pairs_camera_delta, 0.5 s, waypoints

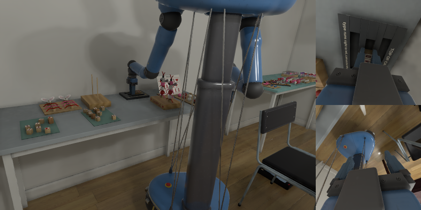R 456 -33 1411, -6 94 34, 99 3 10, 94. L -209 -103 1670, -5 94 33, -53 -31 79, 23. Base. Camera 512, 6 -94 -34

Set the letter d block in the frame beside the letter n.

R: position x=+0 y=+0 z=+0 | L: position x=+0 y=+0 z=+1 rotation rx=+0.1 ry=+0.0 rz=+0.0 grip=+15 | base forward=+0 left=+0 turn_left=+0.0
